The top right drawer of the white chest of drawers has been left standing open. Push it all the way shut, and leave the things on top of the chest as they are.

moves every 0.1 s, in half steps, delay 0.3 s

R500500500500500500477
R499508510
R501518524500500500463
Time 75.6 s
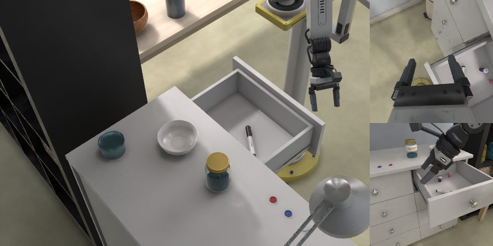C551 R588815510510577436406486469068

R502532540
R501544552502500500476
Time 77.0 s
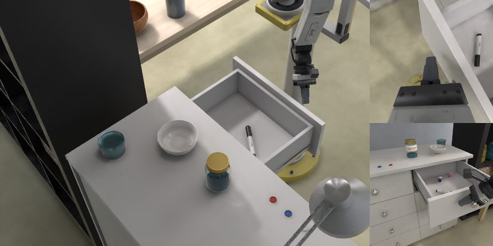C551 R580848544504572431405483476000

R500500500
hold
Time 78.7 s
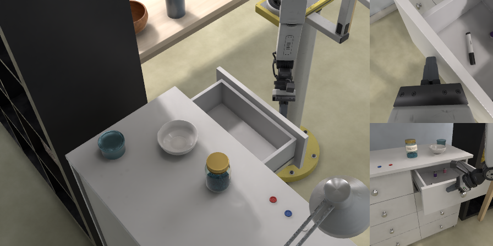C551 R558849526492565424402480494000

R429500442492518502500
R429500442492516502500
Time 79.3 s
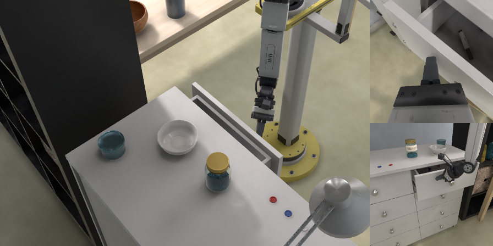C551 R535849508477558422403479513000

R468500474496508502500
R473500478496508502500
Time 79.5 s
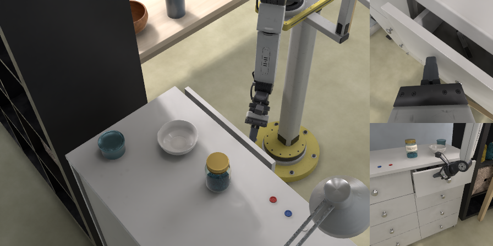C551 R529849503473556422404479518000

R479500483
R483500487498504502500
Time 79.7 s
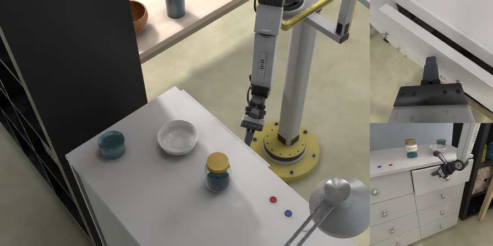C551 R525849499470555422405479521000

R487500489
R490500491500502500500
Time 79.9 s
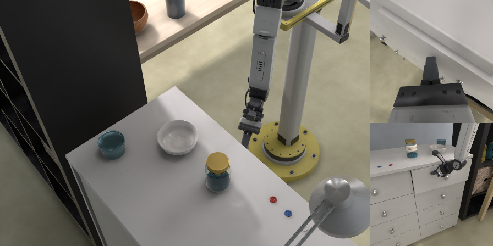C551 R523849497468554422405479524000

R492500494500502500500
R492500496
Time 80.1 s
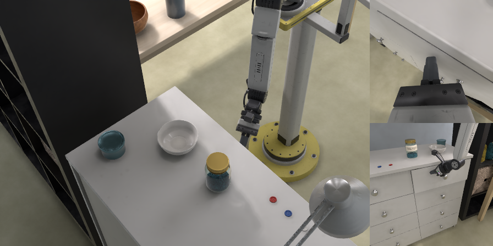C551 R521849496467553422406478525000

R494500496
hold
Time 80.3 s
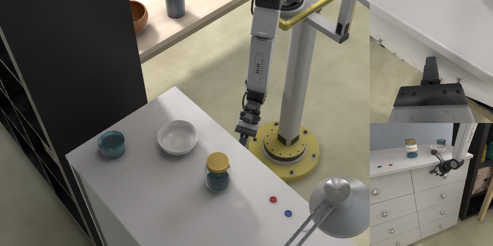C551 R520849495466553422406478526000

hold
R511500509500498500500
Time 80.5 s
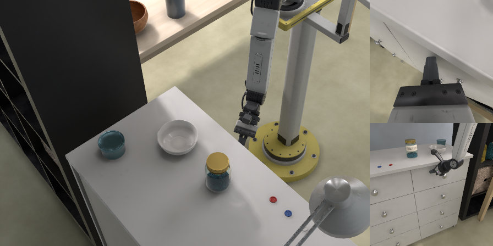C551 R519849495466553422406478526000

R527498520502496500540
R542494531504492498540
R550488537504490498540
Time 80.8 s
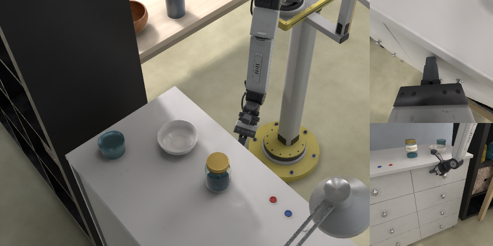C551 R519849495466553422406478526000

R559480546504486498536
R563472550506486498500
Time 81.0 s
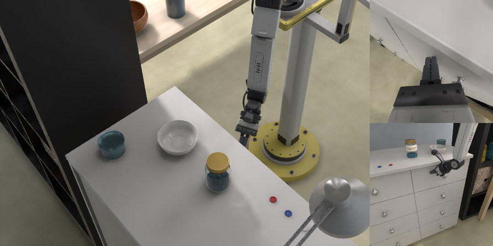C551 R521849497467554422406478525010

R559468546506488498500
R548468537504490498500
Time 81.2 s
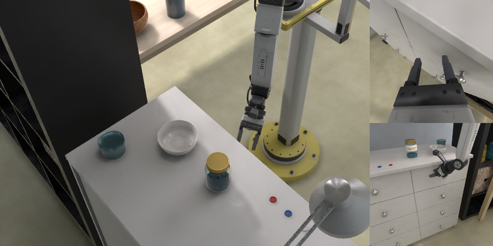C551 R527848500470555422405478521050

R534472526504490498500
R523478517
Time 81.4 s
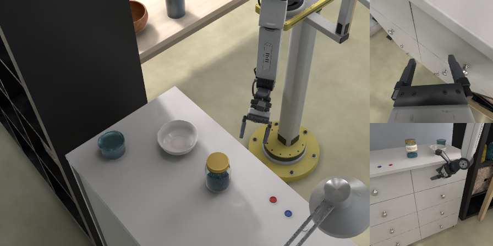C551 R533845506475557422404479515068

R511488509500496500500
R504496502500498500500
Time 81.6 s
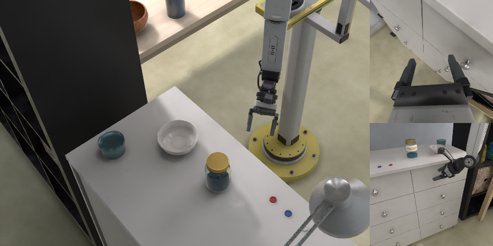C551 R539841510478558422403479511068

hold
R500500500
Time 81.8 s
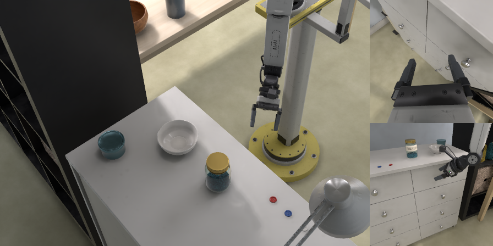C551 R542839512480560422403479509068

hold
hold
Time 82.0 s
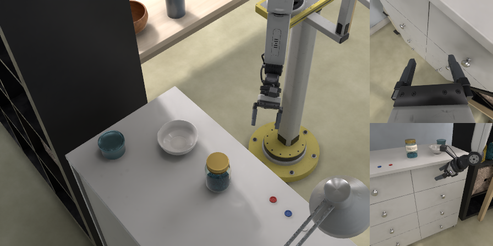C551 R542839512481559422403479508068

hold
hold
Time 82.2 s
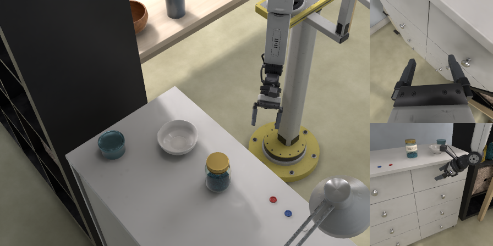C551 R542838512481560422403479508068

hold
hold
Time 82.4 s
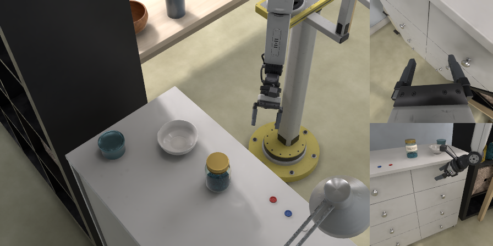C551 R542838512481560422403479508068

hold
hold
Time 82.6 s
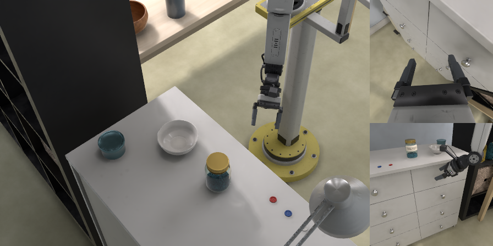C551 R542838512481560422403479508068

done
